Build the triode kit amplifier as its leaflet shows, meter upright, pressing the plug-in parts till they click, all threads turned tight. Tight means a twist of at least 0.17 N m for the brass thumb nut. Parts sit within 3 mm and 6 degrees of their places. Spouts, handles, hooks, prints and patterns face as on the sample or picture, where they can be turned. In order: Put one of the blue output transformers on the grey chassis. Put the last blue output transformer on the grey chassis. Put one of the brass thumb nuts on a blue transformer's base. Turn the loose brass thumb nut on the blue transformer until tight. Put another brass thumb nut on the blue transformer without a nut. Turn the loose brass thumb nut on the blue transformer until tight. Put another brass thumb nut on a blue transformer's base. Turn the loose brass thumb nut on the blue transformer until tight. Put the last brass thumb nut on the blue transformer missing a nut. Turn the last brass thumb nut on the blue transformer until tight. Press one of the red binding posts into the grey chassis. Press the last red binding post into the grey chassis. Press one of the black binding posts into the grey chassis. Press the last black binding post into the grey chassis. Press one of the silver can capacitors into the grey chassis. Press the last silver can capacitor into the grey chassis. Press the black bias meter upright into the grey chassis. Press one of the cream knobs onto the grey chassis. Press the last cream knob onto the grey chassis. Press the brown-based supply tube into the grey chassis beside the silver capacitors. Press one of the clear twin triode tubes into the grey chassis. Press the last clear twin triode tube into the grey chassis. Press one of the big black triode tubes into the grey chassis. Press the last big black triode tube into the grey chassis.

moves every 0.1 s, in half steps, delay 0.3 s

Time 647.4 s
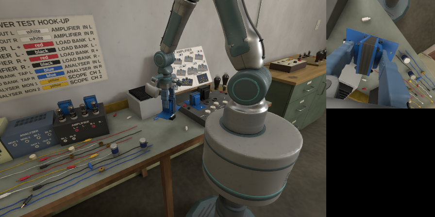C529 R499610443499600498450498413062e542467411

R588472574505474497500
R588474574505474497500
R586474575506472498500
R586472575506472498500
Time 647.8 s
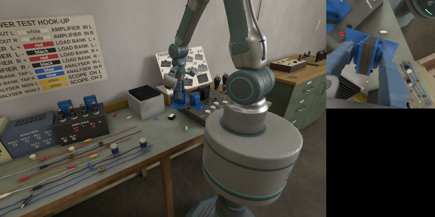C529 R517605458499600498468497405062e553465414

R586472575508474497500
R585472573508474497500
R587472572506474498500
R587472572506474498500
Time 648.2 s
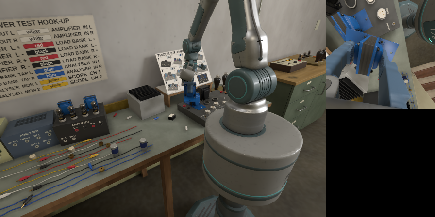C529 R535603474499600497487497401062e560465419

R586472575508474497500
R586470575508472497500
R586470575506472498500
R586472575507474500500
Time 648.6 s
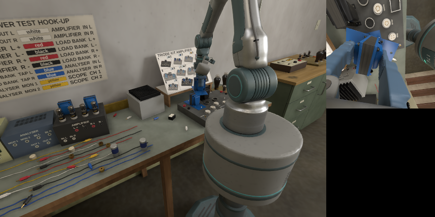C529 R553601489499600497507497400062e566467425

R588478574507474500500
R587482572507474500500
R585490573507474500500
R582498573507474500500
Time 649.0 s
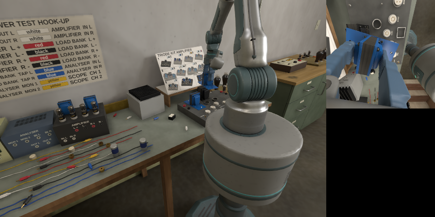C529 R571598505500600497526497404062e573470433

R577514564507478500500
R567528557507480500500
R549544542506484501500
R533552528506490501500
